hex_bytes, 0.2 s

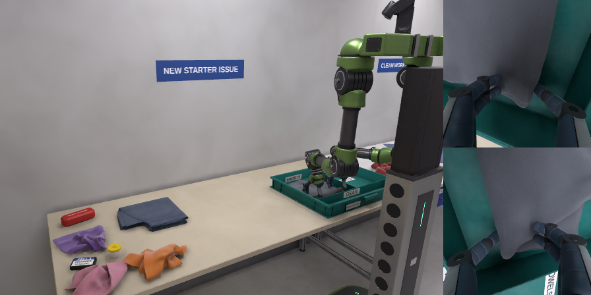R 687 779 1803, -15 96 23, -51 -27 82, 52, tips 0 -35 146, 12 34 147, -12 34 147. L 513 779 1696, -15 96 23, 51 28 -82, 51, tips 0 35 146, 12 -34 147, -12 -34 147. Base. Camera 815, 0 28 96, 100 0 0

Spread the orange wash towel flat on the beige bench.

7FF80877A7DF7FD8008B98007EC7F68008148008008148008017FC7808208037FF8DA8008178008007F18008007F1800800800800
